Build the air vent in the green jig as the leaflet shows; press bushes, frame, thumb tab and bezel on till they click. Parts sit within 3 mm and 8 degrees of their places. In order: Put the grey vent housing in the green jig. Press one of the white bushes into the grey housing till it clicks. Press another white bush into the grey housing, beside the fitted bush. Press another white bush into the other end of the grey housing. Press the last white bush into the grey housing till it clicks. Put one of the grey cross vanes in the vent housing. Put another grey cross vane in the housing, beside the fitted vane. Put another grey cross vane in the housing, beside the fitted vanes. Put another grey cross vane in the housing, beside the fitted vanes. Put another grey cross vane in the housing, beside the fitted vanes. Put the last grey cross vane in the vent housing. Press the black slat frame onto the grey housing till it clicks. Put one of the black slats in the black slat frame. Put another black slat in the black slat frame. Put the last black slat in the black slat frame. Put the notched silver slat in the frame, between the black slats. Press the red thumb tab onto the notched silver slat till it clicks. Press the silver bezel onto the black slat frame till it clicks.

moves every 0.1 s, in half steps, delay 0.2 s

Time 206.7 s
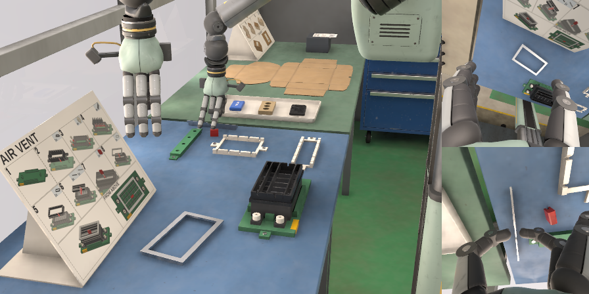C523 R495659697500600501466501406013t500484629i523603629m500514631r477599632e556542692 L464586501500600500494500600126t500576645i523426647m500426647r477426647e517486456

R502516500
R502506500
hold
hold
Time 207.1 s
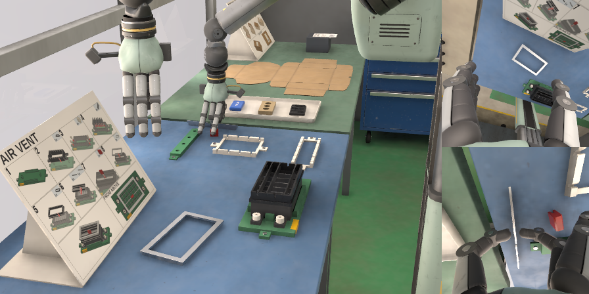C523 R494664697500600501466501406013t500484629i523603629m500514631r477599632e554546690 L464586501500600500494500600126t500576645i523426647m500426647r477426647e517486456

hold
Rt500502500m500498500r500503497
Rt500505500m500495500
Rm500495500
Rt500504500m500495500
Rt500504500m500495500
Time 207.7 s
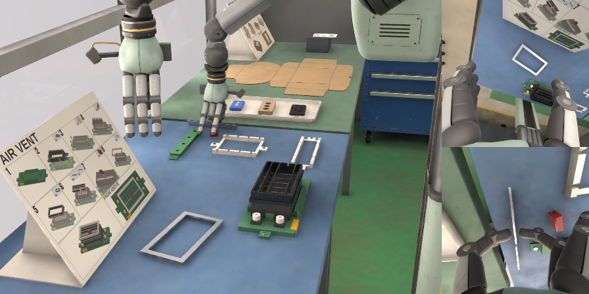C523 R495664697500600501466501406009t500485629i523603629m500512631r477599632e554546690 L464586501500600500494500600126t500576645i523426647m500426647r477426647e517486456

Rt500504500m500495500
Rt500504500
Rt500502500m500499500
Rt500501499i500499501m500496498r500503497
